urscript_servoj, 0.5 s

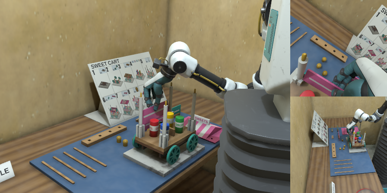R joints -4 23 126 12 -95 42, 377 -317 182, -10 17 -98, 87 -47 -17, 0, tips 15 40 124, 24 54 126, 6 54 125, -10 43 56, -22 42 51. Torso joints 448. Base. Camera 210 748 617, 18 -92 -34, -98 -20 3
servoj([-0.0762, 0.4089, 2.1997, 0.2029, -1.6494, 0.7341])
rq_move(255)
set_thumb([0.015, 0.040, 0.124])
set_index([0.024, 0.054, 0.126])
set_middle([0.006, 0.054, 0.125])
set_ring([-0.010, 0.043, 0.056])
set_little([-0.022, 0.042, 0.051])
set_torso([0.448])
set_base([0.000, 0.000, 0.0000])

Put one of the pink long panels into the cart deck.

servoj([-0.2155, 0.2915, 2.2590, -0.0386, -1.4307, 0.6779])
set_thumb([0.018, 0.057, 0.118])
set_index([0.022, 0.046, 0.123])
set_middle([0.005, 0.045, 0.121])
set_little([-0.021, 0.041, 0.051])
set_base([0.000, 0.000, 0.0001])
